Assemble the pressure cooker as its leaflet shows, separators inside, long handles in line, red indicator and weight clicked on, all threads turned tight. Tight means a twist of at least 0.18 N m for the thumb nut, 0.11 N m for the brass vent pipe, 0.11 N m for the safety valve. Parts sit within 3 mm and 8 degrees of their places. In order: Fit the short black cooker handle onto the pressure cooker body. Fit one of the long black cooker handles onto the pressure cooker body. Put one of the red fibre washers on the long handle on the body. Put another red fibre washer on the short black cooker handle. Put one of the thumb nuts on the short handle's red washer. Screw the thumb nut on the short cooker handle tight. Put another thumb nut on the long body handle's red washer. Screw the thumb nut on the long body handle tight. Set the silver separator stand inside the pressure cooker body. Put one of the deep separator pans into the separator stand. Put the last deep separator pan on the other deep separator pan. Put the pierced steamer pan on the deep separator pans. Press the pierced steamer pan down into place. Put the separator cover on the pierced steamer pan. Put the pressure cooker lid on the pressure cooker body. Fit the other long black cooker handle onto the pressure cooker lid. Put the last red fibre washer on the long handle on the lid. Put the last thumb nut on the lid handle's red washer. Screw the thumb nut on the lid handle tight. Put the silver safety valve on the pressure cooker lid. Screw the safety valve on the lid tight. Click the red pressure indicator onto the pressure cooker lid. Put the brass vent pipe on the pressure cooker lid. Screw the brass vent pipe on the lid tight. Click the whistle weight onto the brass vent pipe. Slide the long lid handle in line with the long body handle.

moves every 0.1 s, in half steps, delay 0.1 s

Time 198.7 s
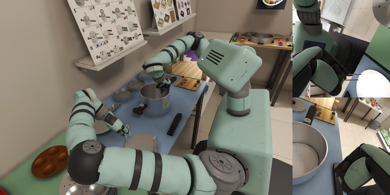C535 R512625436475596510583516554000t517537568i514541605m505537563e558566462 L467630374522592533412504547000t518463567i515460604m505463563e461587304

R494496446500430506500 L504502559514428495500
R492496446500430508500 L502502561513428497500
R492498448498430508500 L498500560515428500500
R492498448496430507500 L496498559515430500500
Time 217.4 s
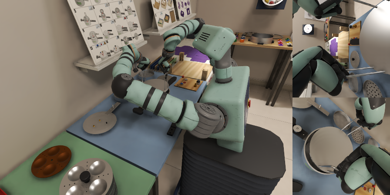C535 R521611462527593477438535570000t517537568i515540604m505537563e573560512 L489611485480584551411506455000t518463567i515465602m505463563e474580382

hold
Ri499502500
Li500501499
hold
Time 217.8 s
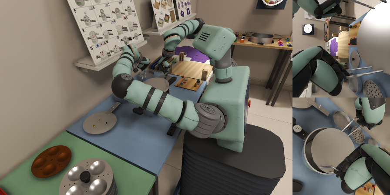C535 R521611462527593477438535570000t517537568i514540604m505537563e573560512 L489611485480584551411506455000t518463567i516467602m505463563e474580382

hold
Li500499500
Ri499502500
Ri499503500
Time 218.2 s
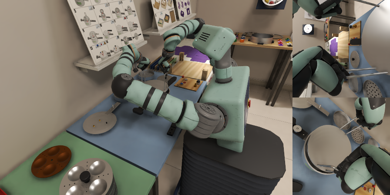C535 R521611462527593477438535570000t517537568i514540604m505537563e573560512 L489611485480584551411506455000t518463567i516466601m505463563e474580382

hold
Li500501500
hold
Li500502500
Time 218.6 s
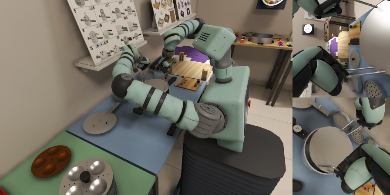C535 R521611462527593477438535570000t517537568i514540605m505537563e573560512 L489611485480584551411506455000t518463567i516466602m505463563e474580382

Li500502499
Li500502499
hold
hold
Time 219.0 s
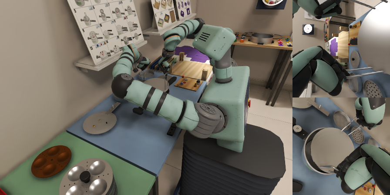C535 R521611462527593477438535570000t517537568i514541605m505537563e573560512 L489611485480584551411506455000t518463567i516467601m505463563e474580382

hold
Ri499503500 Li499500500
Ri499503500
Ri499504500 Li500499500
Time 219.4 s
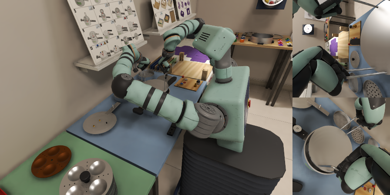C535 R521611462527593477438535570000t517537568i514541605m505537563e573560512 L489611485480584551411506455000t518463567i516467601m505463563e474580382

R503500497 L502498499
R503502497 L502502499
R501506498i499503500 L501508496
R501514498500498500500i499503500 L501514496500498500500
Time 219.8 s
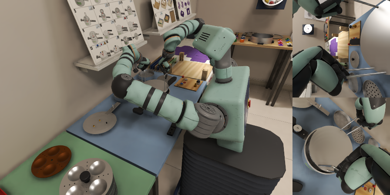C535 R521612462527593477438535570000t517537568i514542605m505537563e572561512 L489613484480584551411506455000t518463567i516466601m505463563e474581381

R501522498i499504500 L501522496i500501500
R501530498 L501530496
R503540497 L501538496
R501548496 L501548496i500501499
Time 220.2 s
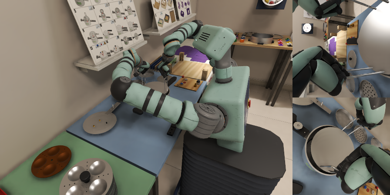C535 R521620461528593477437536569000t517537568i514542605m505537563e570564514 L489620484479584551411506454000t518463567i516467601m505463563e473584381

R501554498 L501554498
R502556501500498500500 L502558499500498500500i499497502
R503560503i500503500 L502560501i498495503
R503558503499500502500i500502500 L502556501i498494503
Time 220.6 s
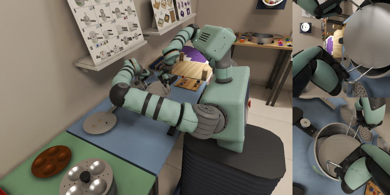C535 R521635461528593478436536568000t517537568i514542605m505537563e566570515 L488635484479584550412506453000t518463567i515463603m505463563e471590381

R504552501i500502500 L504552501i499496501
R503544497i500501500 L502544499
R501536496 L501534496
R501528498 L501526496
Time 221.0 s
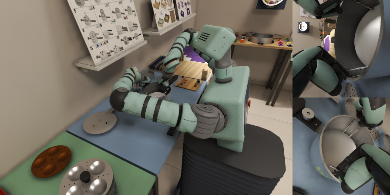C535 R521644461528593477436535568000t517537568i515541605m505537563e562576516 L489644484479584550412506453000t518463567i515462604m505463563e470596381

R501518498 L501518498
R502510499i499502500 L500512500
R502504499 L501508498
R500502500i499503500
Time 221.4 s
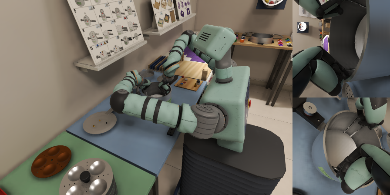C535 R521647461527593477436535568000t517537568i514540604m505537563e561578517 L489647484478584550412506453000t518462567i515462604m505463563e470597381

L498504499i499498501
R500500500 Lt500501501
L498504499i499497501
R501498498i499504500 Li499497501
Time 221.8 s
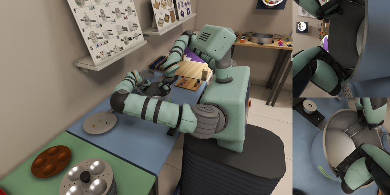C535 R521647461527593477436535568000t517537568i514540605m505537563e561578517 L489647484478584550412505453000t517462567i514460605m505463563e470597382

R501498498 L498504499
R501500498i499504501
Ri499504501 L499504498
R501500498i499504501 L499504498i500501500
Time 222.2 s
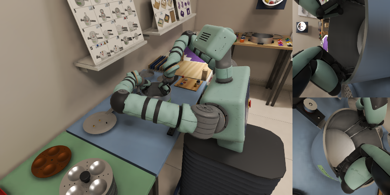C535 R521648461527593477436535568000t517537568i514542605m505537563e561579517 L489647484478584550412505453000t517462567i514458605m505463563e470597382

Ri499504500 L499504498t501502501
R501500498 Li500502499
Ri499503500 L496506499t501502502
R501502498
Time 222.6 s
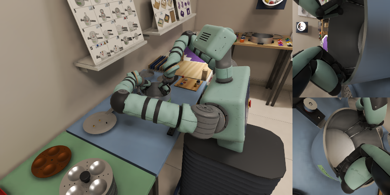C535 R521648461527593477436535568000t517537567i514542605m505537563e561579517 L489648484478584550412505453000t518462567i514459605m505463563e470598382

L497506497i500499501
R500504500 L497508497t501503502i499498501
hold
R501504498 L494508498i500501500
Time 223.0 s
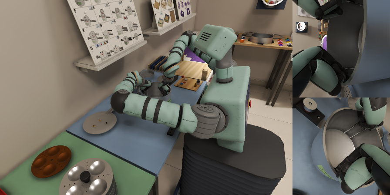C535 R521648461527593477436535568000t517537567i514542605m505537563e561579517 L489648484478584550412505453000t518462567i514456606m505463563e470598382

R501506498t501500500 L494508498i500503499
L494510498
R498510499 L497512497i501504499
R493512502 L500512494
R488510505i499504500 L505510491
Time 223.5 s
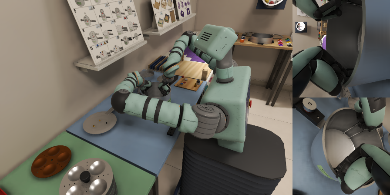C535 R520648462527593477436535568000t518535568i514542605m505537563e561579517 L490649483477584550412504453000t518463567i515460605m505463563e470598382

R486508506i499503500 L508506488t500503502
R486498505t500501500i500499500 L508498488i500499500
R493486504 L510488488502502499500
R498476501i500499500 L508476492t500501500
